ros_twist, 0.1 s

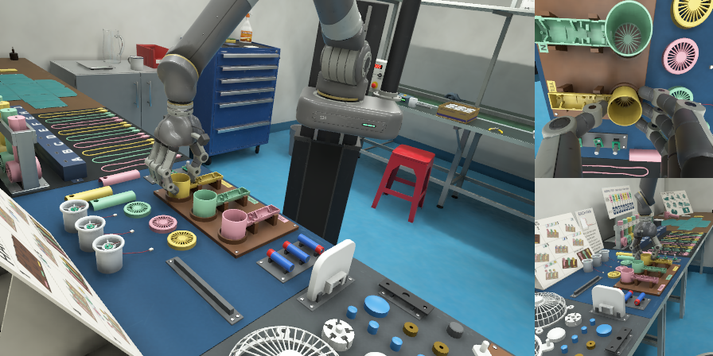R 355 -368 59, -2 1 -100, 81 -59 -2, 49, tips 0 -36 176, 30 32 178, 0 36 178, -30 32 178. Base. Camera 1206 -51 502, -90 -10 -42, -16 98 12

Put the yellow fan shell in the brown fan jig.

twist: {linear: {x: -0.002, y: 0.005, z: 0.002}, angular: {x: 0.00, y: 0.00, z: 0.00}}
gripper: {position: 0.034}
thumb: {thumb_x: 0.000, thumb_y: -0.010, thumb_z: 0.009}
index: {index_x: 0.000, index_y: 0.000, index_z: 0.000}
middle: {middle_x: 0.000, middle_y: 0.011, middle_z: 0.008}
ring: {ring_x: 0.000, ring_y: 0.000, ring_z: 0.000}
cmd_vel: {linear: {x: 0.000, y: 0.000}, angular: {z: 0.00}}
